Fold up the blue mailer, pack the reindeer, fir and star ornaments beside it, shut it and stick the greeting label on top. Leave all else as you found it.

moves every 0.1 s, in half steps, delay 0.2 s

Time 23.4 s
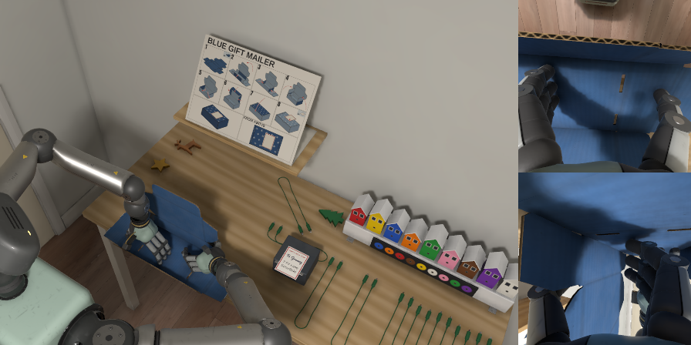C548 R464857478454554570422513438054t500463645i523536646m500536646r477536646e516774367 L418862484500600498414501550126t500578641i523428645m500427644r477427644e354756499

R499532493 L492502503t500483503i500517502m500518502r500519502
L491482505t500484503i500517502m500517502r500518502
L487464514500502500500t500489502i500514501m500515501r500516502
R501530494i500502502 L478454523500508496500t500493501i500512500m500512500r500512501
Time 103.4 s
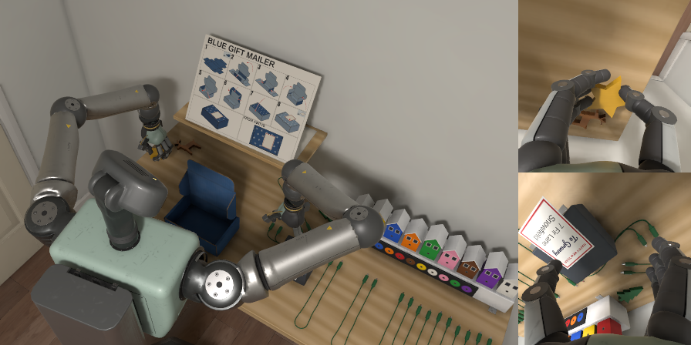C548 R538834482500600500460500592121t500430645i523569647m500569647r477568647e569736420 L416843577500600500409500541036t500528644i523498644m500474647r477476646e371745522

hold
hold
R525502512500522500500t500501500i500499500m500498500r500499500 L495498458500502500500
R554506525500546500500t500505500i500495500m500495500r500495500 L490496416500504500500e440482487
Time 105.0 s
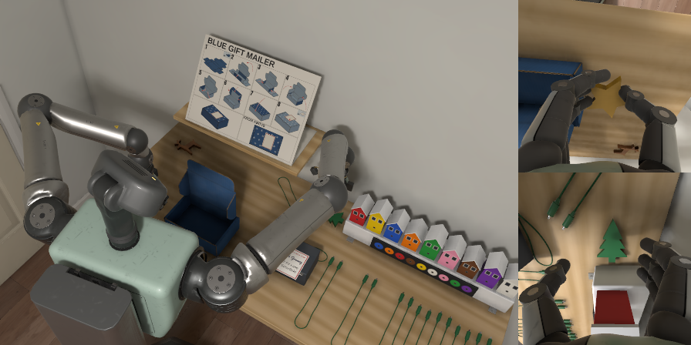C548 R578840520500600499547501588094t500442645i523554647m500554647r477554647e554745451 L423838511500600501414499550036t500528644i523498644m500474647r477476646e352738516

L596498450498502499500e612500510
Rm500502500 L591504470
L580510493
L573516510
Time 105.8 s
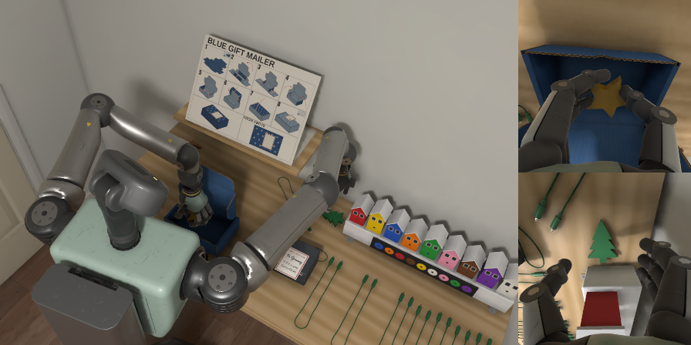C548 R580840523500600500548500588092t500444645i523554647m500554647r477554647e549748456 L461843501500600499414500551036t500528644i523498644m500474647r477476646e394740520

L503562503
L499554502
L497542501
L498532499
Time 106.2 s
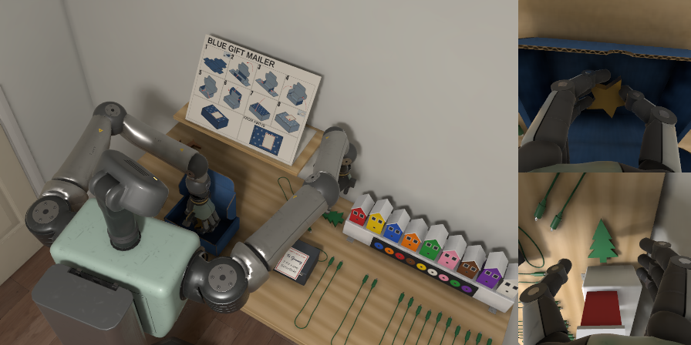C548 R580840523500600500548500588092t500444645i523554647m500554647r477554647e549748456 L464856503500600499414500551036t500528644i523498644m500474647r477476646e401747520

L498514499
hold
hold
hold
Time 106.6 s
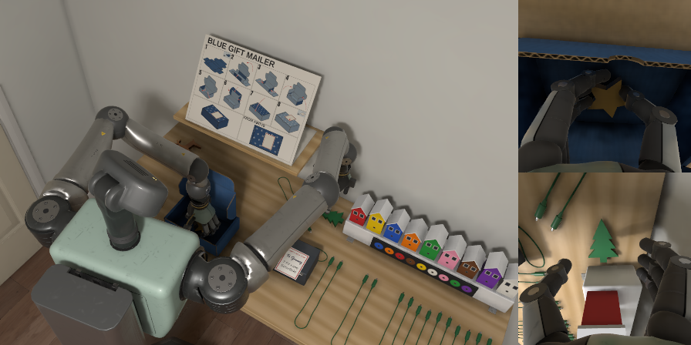C548 R580840523500600500548500588092t500444645i523554647m500554647r477554647e549748456 L464861503500600500414500551036t500529644i523498644m500475646r477477646e402752520

hold
hold
R494496499
hold
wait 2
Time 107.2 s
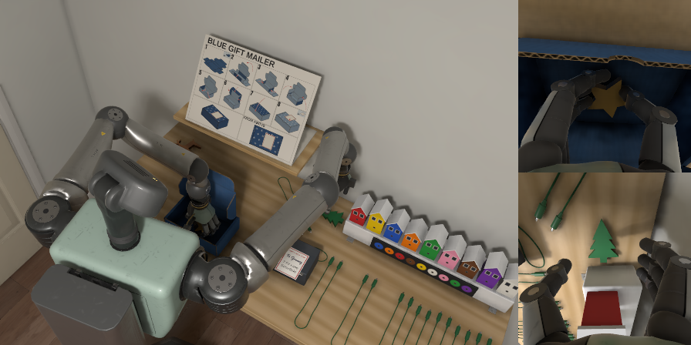C548 R580840523500600500548500588092t500444645i523554647m500554647r477554647e549748456 L464861503500600500414500551036t500529644i523498644m500475646r477477646e401752520

Lt500494499m500505499r500503500
Lt500499500m500501500r500501500
Lt500501500i500499500m500499500r500499500
hold
Lt500501500i500498500m500499500r500499500
Lt500502500i500498500m500498500r500498500
Lt500505500i500495500m500494500r500494500
Lt500507501i500490502m500493501r500493501
L496506498t500508501i500486502m500493501r500492501
Lt500509501i500484502m500493501r500492501
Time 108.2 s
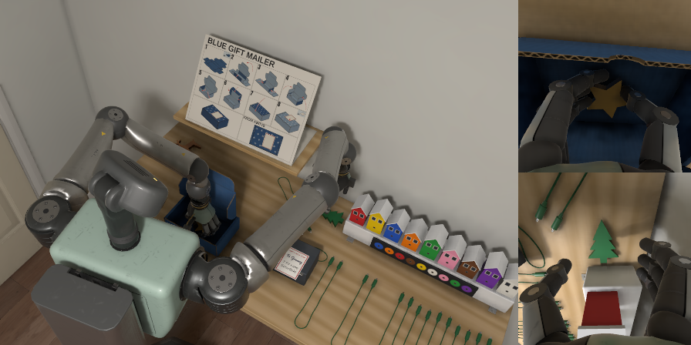C548 R580840523500600500548500588092t500444645i523554647m500554647r477554647e549748456 L464861503500600500414500551040t500530644i523496644m500473646r477475646e402752520

L496506498t500509501i500485501m500493501
R496498498 Lt500508502i500485501m500493502r500493502
Lt500504502i500486501m500496502r500496502
Lt500497501i500492501m500501501r500500501
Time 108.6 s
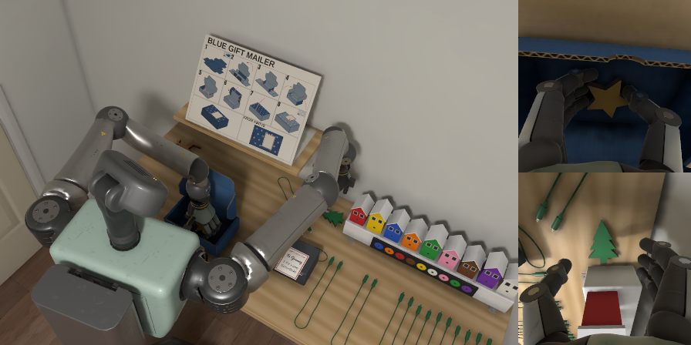C548 R579840523500600500548500588092t500444645i523554647m500554647r477554647e549748456 L464861503500600500414500551048t500535644i523481646m500469646r477470646e402752520

Lt500496500i500499500r500501500
Lt500491498i500505499m500504499r500504499
Lt500486497i500507499m500507499r500506499
R497514497t500504500i500497500m500497500r500497500 L496498498t500489498i500505499m500505499r500505499
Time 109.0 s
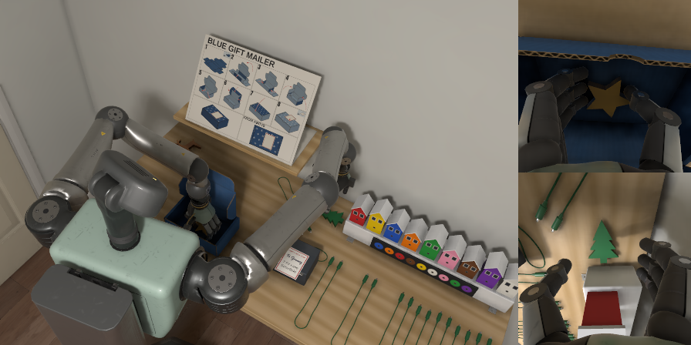C548 R579840523500600500548500588092t500444645i523554647m500554647r477554647e549748456 L464861503500600500414500551051t500536645i523470647m500468647r477469647e402752520

R499548497502500501500t500506500i500494500m500494500r500494500 L494480499t500502501i500494501m500497501r500495501
R499572497i500496500m500495500r500495500 L495454496t500517502i500481501m500485501r500484501
R498572495i500495500m500495500r500495500 L493430490502500501500t500521502i500478501m500483501r500481501
R495562496i500495500m500495500r500495500 L489414486m500486500e485446495
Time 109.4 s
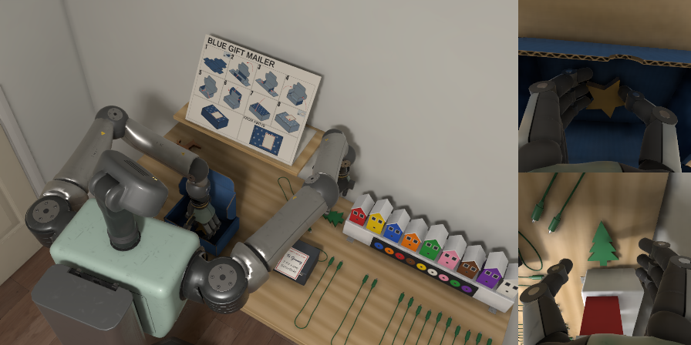C548 R580845523500600500548500588087t500446645i523551647m500551647r477552647e549751457 L464860503500600500414500551040t500528644i523475646m500470646r477472646e401751520

R497546497t500502500r500495500 L487410481e481442493
R496532498t500503500i500497500m500497500r500497500 L488428483t500505499e486452491
R495526497t500504500i500498500 L491462491
R496518498t500504500
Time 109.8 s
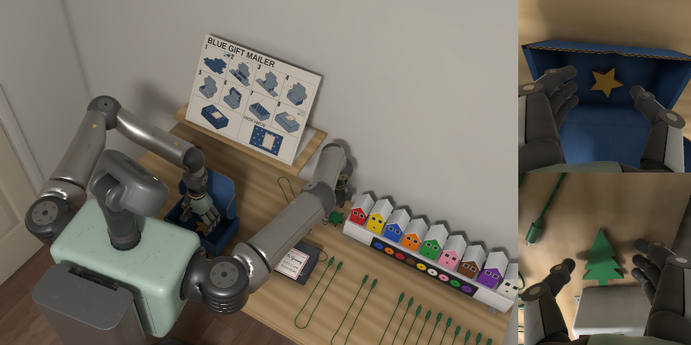C548 R580859523500600500548500588078t500449645i523546647m500546647r477546647e548760458 L463843500500600500414500551075t500547646i523454647m500454647r477454647e397740519

Ri500498500m500498500r500498500 L500500500
R497516497t500513500i500493500m500493500r500494500
Rt500520498i500489499m500490499r500490499
Rt500518499i500491500m500492500r500492500
